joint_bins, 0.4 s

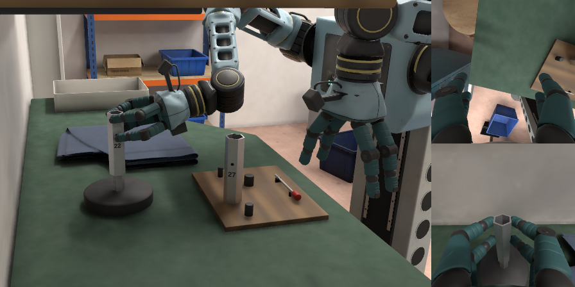R joints 117 1 -131 84 -139 71 31, 679 -46 154, 94 -23 -24, -24 -97 -2, 21, tips 19 -20 130, 19 18 131, -19 18 130, -19 -19 131. L joints 125 59 -113 91 -72 98 -60, 486 335 165, 0 0 -100, 0 -100 0, 112, tips 19 66 131, 19 -66 131, -19 -66 131, -19 66 131. Torso joints 563. Camera 1014 790 436, -52 -79 -33, -84 54 3

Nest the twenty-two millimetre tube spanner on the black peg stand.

119 125 125 124 123 129 133 15 128 124 129 128 136 131 128 135 131 128 120 131 128 128 128 128 128 128 128 255 128 128 128 128 128 128 128 128 128 128 128 128 128
